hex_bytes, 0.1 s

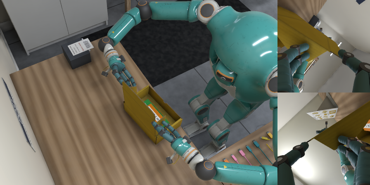R -30 1000 683, 43 4 -90, 49 83 27, 65, tips 0 -43 145, 12 39 146, -12 40 146. L 99 997 492, -66 5 75, -46 -82 -34, 64, tips 0 41 145, 12 -40 146, -12 -40 146. Base. Camera 1199, 2 84 54, 100 -2 0

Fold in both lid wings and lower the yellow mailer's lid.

7EE80D8297218937E07E68008008008008008008008008007F27F08278DD89C81E7E3800800800800800800800800800800800800
